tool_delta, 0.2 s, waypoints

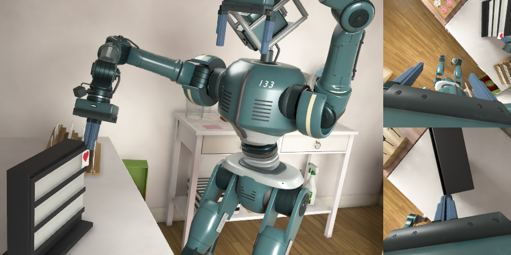R -237 403 1117, -9 94 -33, -97 -1 24, 2. L 127 81 1025, 0 100 0, -79 0 61, 110. Base. Camera 637, 3 28 96, 99 -11 0

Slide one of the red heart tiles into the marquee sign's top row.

R500499500500500500513 L500500500 B500500500
